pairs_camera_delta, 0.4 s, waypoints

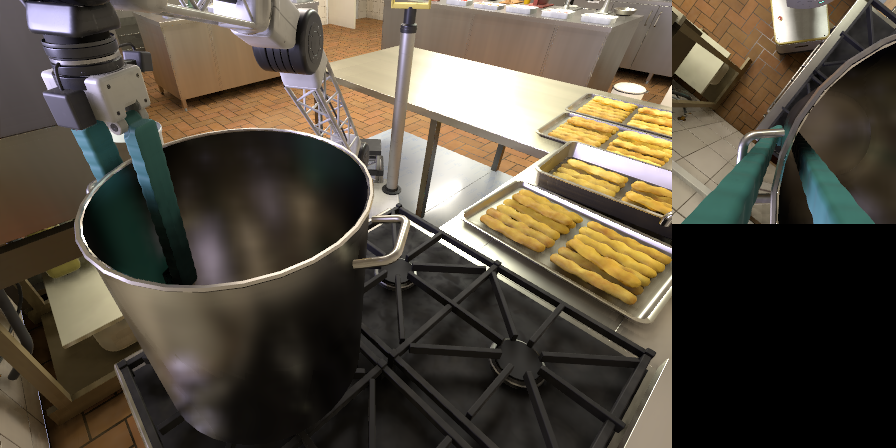R -260 79 566, -2 78 62, 95 20 -23, 5. Camera 589, -1 -78 -63

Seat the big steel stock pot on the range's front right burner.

position x=-33 y=+20 z=+19 rotation rx=-0.4 ry=+4.5 rz=-1.5 grip=-5
